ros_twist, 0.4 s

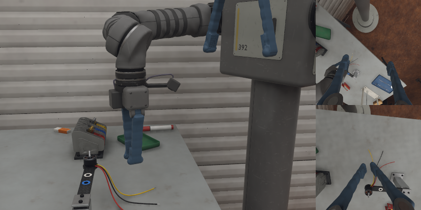R 541 53 909, -1 0 -100, 19 98 -1, 13. L 373 183 1144, 0 0 -100, -15 99 0, 124. Camera 829 619 1184, -51 -82 -24, -85 53 0

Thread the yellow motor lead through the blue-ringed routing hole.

right_twist: {linear: {x: 0.024, y: 0.017, z: -0.105}, angular: {x: -0.01, y: 0.00, z: -0.03}}
right_gripper: {position: 0.013}
left_twist: {linear: {x: 0.000, y: 0.000, z: 0.000}, angular: {x: 0.00, y: 0.00, z: 0.00}}
left_gripper: {position: 0.124}
